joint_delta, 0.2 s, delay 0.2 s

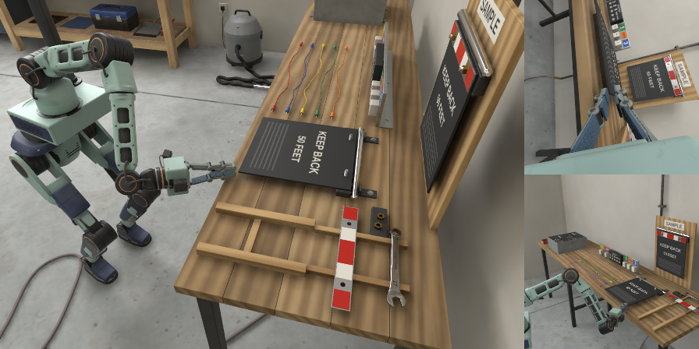R joints -4 67 -32 94 -51 -94 125, 704 27 34, 69 72 -12, 8 9 99, 14. Torso joints 284. Base. Camera 1182 -631 750, -36 65 -67, 88 47 -1

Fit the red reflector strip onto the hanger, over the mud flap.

R468427440577462527525540
